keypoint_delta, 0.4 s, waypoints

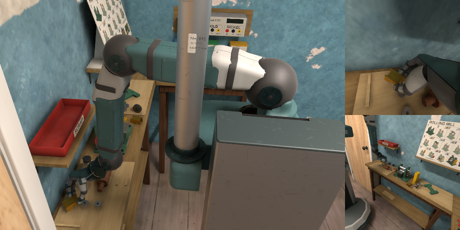R -315 838 673, -22 92 -31, -74 5 67, 26, tips 14 25 124, 23 67 125, 6 65 125. Base. Camera 890, 1 58 81, 100 -2 0

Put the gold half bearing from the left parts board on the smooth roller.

R549454569462498515492494503t503525491i498486496m500488495 B500500500
